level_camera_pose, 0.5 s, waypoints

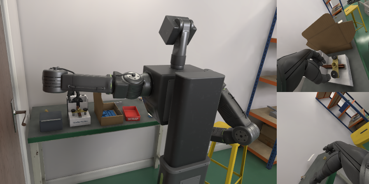R 333 563 1223, -64 -5 76, 77 -4 64, 81, tips 13 -10 103, 18 89 104, 3 90 105, -11 90 102, -24 88 86. L -352 492 1126, 0 100 0, -53 0 -85, 33, tips 13 -17 104, 20 -62 105, 5 -63 105, -8 -34 56, -18 -33 50. Base. Camera 653, 3 34 94, 100 -8 0
R583641556436495576577496564081t500500500i500500500m500500500r500500500l500500500 L412623531500600500447500415033t500500500i500500500m500500500r500500500l500500500 B500500500

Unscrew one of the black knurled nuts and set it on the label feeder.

R583641556436494576577496564081 L411632532500600500455499411015t501490499i500504499m500504500r500500498
